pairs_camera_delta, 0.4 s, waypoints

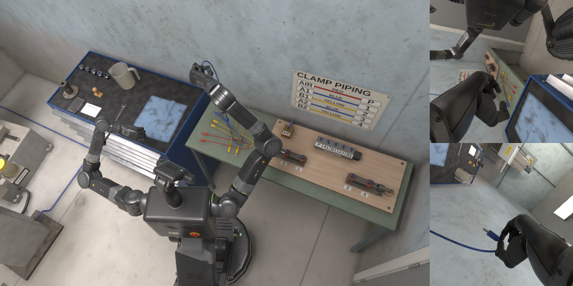R -54 -318 1276, 8 -85 53, -98 2 17, 0, tips 18 38 107, 19 52 109, 7 44 66, -10 42 58, -22 41 53. L -383 -47 1673, 51 -9 85, -76 -50 41, 11, tips 17 -28 107, 18 -66 107, 6 -44 75, -10 -40 66, -21 -39 60. Base. Camera 1594, -16 -46 -87

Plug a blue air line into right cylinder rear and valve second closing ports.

R: position x=+1 y=+0 z=+0 grip=+1 thumb thumb_x=+1 thumb_y=+12 thumb_z=-7 index index_x=+2 index_y=-11 index_z=-7 middle middle_x=+0 middle_y=+1 middle_z=-2 ring ring_x=+0 ring_y=+1 ring_z=-1 little little_x=+0 little_y=+1 little_z=-2 | L: position x=+0 y=+0 z=-1 rotation rx=+0.0 ry=+0.0 rz=+0.0 grip=+1 thumb thumb_x=+0 thumb_y=+0 thumb_z=-1 index index_x=+0 index_y=+0 index_z=+0 middle middle_x=+0 middle_y=+0 middle_z=+0 ring ring_x=-1 ring_y=+0 ring_z=+0 little little_x=+0 little_y=+0 little_z=+0
